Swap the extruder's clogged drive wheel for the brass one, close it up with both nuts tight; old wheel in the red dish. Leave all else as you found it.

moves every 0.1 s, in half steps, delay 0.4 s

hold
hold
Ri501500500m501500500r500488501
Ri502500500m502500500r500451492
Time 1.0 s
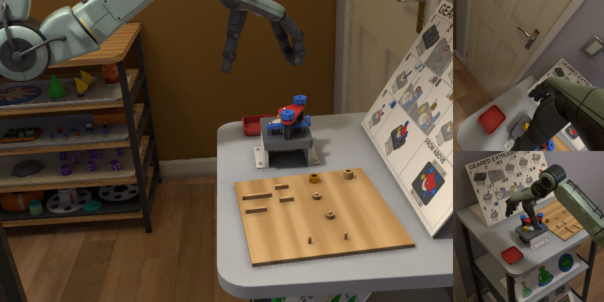C527 R513576499500600500596500529115t519487648i527625649m505626650r484626645e410553465

Ri503500500m502500500r502430465
Rm502500500r503439438
Rr504471444
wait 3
R500494500r500500499
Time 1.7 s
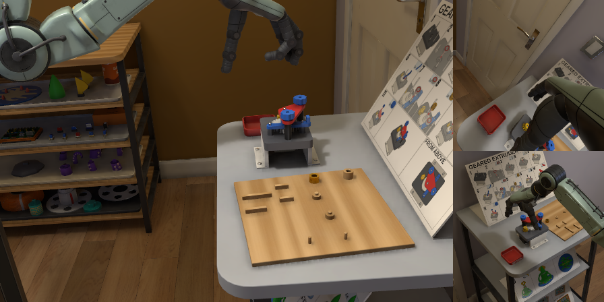C527 R513576499500600500596500529115t519487648i530625649m507626650r485554612e410553465

R500480500e500482500
R500464500e500464500
R500454500e502458501
R500452500e504460502
R500456500e502460501
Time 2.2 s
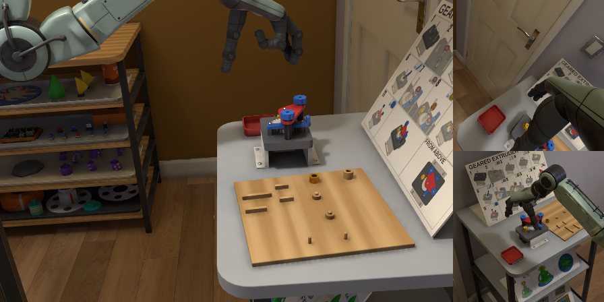C527 R513576499500600500596500529115t519487647i530625649m508626650r487548580e410553465

R500464500e498460499
R500480500e494466499
hold
hold
hold
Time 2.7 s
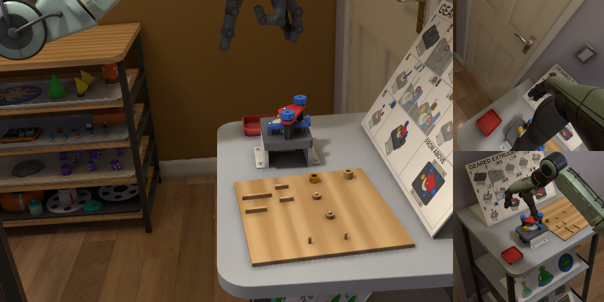C527 R513564499500600500596500529115t519487647i530625649m508626650r487548580e410542465

hold
hold
R503500495500508500500t500503501i500494501m500497500
R503504488500516500500t500507501i500491501m500493500
R505506485500524500500t500510501i500489500m500490500
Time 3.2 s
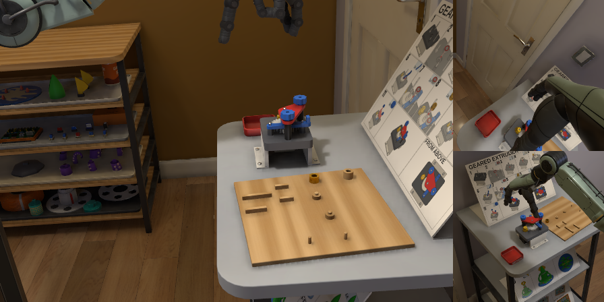C527 R513561499500600500596500529115t519487647i530625649m508626650r487548580e410538465

R507508481500530500500t500511500i500489500m500489500
R508508479500530500500t500510500i500490500m500489500
R508508479500530500500t500510500i500490500m500489500
R508508479498530499500t500510500i500489500m500489500
R508508479498530499500t500511500i500489500m500489500
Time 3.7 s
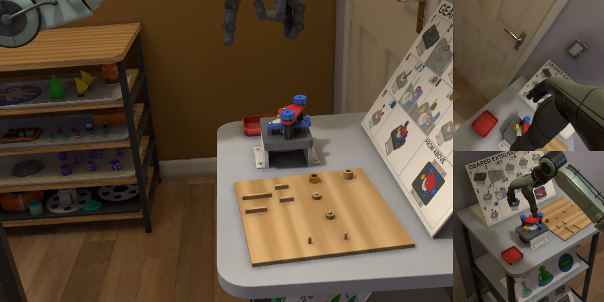C527 R514562496500600500599500515101t520496649i530614650m508617650r487548580e409538464

R508508479500532500500t500511500i500489500m500489500
R508508479500532500500t500511500i500489500m500489500
R508508479498530499500t500510500i500489500m500489500
R510508480498530499500t500509500i500495500m500489500
R508508479500530500500t500509500i500495500m500495500
